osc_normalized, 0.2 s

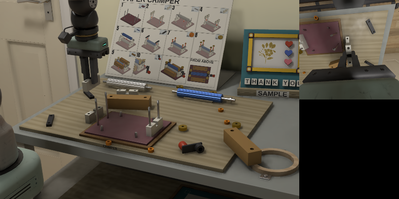R 428 -33 134, 1 1 -100, -1 100 0, 15. Camera -659 -831 611, 81 45 -38, 47 -88 -5

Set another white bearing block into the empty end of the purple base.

[-0.138, -0.209, 0.059, 0.000, 0.000, 0.000, 0.82]
